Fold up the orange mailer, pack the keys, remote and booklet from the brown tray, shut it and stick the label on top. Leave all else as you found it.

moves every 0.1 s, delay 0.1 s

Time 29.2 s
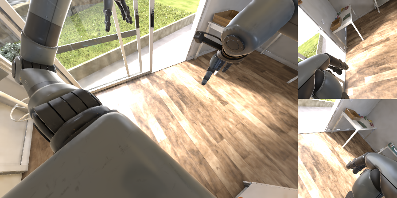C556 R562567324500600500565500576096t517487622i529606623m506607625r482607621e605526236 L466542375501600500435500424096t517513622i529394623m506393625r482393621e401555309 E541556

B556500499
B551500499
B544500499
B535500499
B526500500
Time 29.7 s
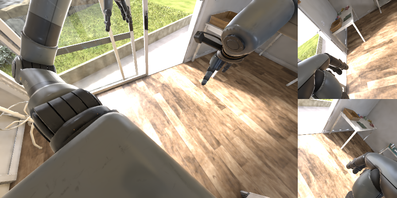C556 R562567324500600500565501576096t517487622i529606623m506607625r482607621e605526237 L466542375500600500435500424096t517513622i529394623m506393625r482393621e401555310 E541556

B517500500
hold
B501500497
B500500492
B501500486
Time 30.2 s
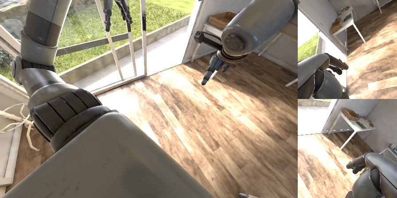C556 R562567324500600500565500576096t517487622i529606623m506607625r482607621e607526240 L466542375501600500435500424096t517513622i529394623m506393625r482393621e403555312 E541556

B501500479
L504501502 B502500473
B503500468
L501499499 B503500463
R500499498 B503500458
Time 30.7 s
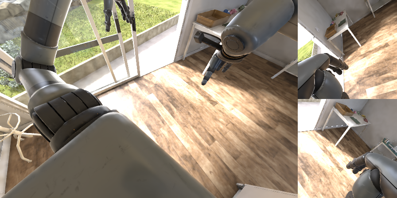C556 R562567324500600500565500576096t517487622i529606623m506607625r482607621e607526241 L466542375501600500435500424096t517513622i529394623m506393625r482393621e402555310 E541556

L500499499 B504500453
R501500499 B504500448
L502500500 B505500444
L502500500 B505500439
B505499436
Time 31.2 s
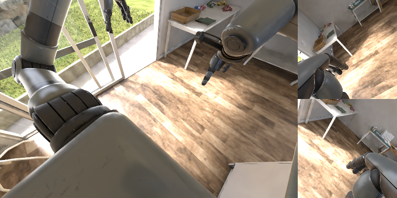C556 R562567324500600500565500576096t517487622i529606623m506607625r482607621e607526241 L467542375501600500435500424096t517513622i529394623m506393625r482393621e401555310 E541556

B506499431
B506499428
R501500499 B506499425
B507499422
L501500499 B507499420
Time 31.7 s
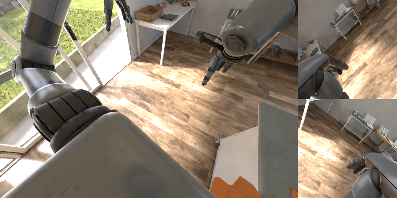C556 R562567324500600500565500576096t517487622i529606623m506607625r482607621e607526242 L467542375501600500435500424096t517513622i529394623m506393625r482393621e401555309 E541556

B507499418
B507499417
R500499499 L500499499 B507499416
B507499416
B507499415
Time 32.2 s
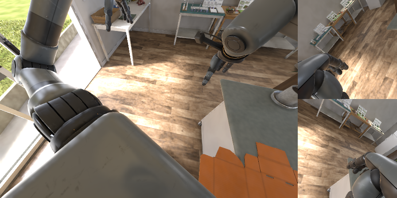C556 R562567324500600500565500576096t517487622i529606623m506607625r482607621e607526242 L467542375501600500435500424096t517513622i529394623m506393625r482393621e400555309 E541556

B507499414
B507499415
B507499417
B506499418
B506499419
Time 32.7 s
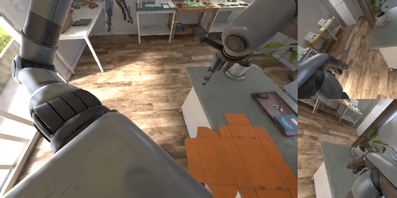C556 R562567324500600500565500576096t517487622i529606623m506607625r482607621e606526242 L467542375501600500435500424096t517513622i529394623m506393625r482393621e400555309 E541556

B506499421
B506499425
B506499427
B506499431
B506499434
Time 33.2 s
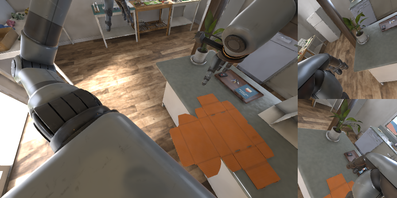C556 R562567324500600500565500576096t517487622i529606623m506607625r482607621e607526242 L467542375501600500435500424096t517513622i529394623m506393625r482393621e401555310 E541556

B505499438
B504499442
B504499446
B504499450
L499500499 B504499456
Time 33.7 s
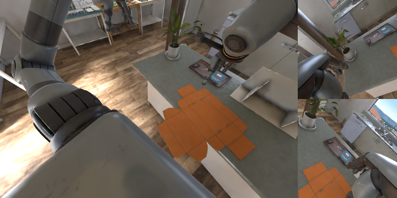C556 R562567324500600500565500576096t517487622i529606623m506607625r482607621e607526241 L467541375501600500435500424096t517513622i529394623m506393625r482393621e401555311 E541556

B503499461
R499500500 B502499466
B502499471
R498499500 L498499499 B502499477
B501499482
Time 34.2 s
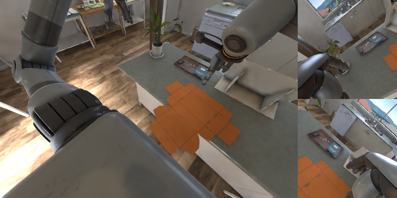C556 R562567324500600500565500576096t517487622i529606623m506607625r482607621e607526240 L467542375501600500435500424096t517513622i529394623m506393625r482393621e402555311 E541556

L498500500 B500499489
R499500500 B500499494
hold
hold
hold
